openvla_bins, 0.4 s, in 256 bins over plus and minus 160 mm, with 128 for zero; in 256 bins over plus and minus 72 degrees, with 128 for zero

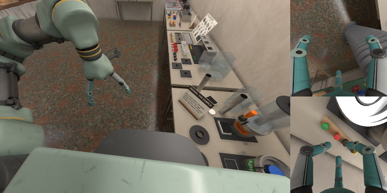R 743 478 345, -1 58 81, 2 -81 58, 45, tips 0 -31 146, 27 15 147, -27 15 147. L -152 -29 398, 0 59 81, 100 8 -6, 142, tips 0 82 147, 71 -41 147, -71 -41 147. Base. Camera 1526, 0 -59 -81

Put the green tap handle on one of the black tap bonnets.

123 142 104 128 96 83 81 128 128 128 128 128 128 128 128 128 128 128 128 128 128 128 255 128 128 128 128 128 128 128 128 128 128 128 128
